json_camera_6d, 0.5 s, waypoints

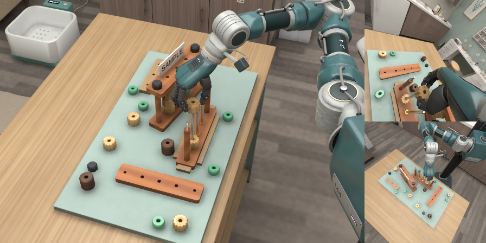R 27 -48 1239, 1 69 72, -93 27 -25, 33, tips 15 21 124, 24 69 126, 6 68 125, -10 43 56, -22 42 51. Base. Camera 1064, 0 -69 -72
{"arm": {"position": [0.027, -0.048, 1.239], "rotation": [0.371, 0.671, -0.642, -0.929, 0.273, -0.252], "gripper": 0.033, "thumb": [0.015, 0.021, 0.124], "index": [0.024, 0.069, 0.126], "middle": [0.006, 0.068, 0.125], "ring": [-0.010, 0.043, 0.056], "little": [-0.022, 0.042, 0.051]}, "base": [0.000, 0.000, 0.000]}

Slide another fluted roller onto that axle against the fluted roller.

{"arm": {"position": [0.027, -0.041, 1.244], "rotation": [0.371, 0.673, -0.640, -0.929, 0.267, -0.258], "gripper": 0.018, "thumb": [0.016, 0.032, 0.122], "index": [0.023, 0.063, 0.125], "middle": [0.006, 0.062, 0.124], "ring": [-0.010, 0.043, 0.056], "little": [-0.021, 0.042, 0.051]}, "base": [0.000, 0.000, 0.000]}
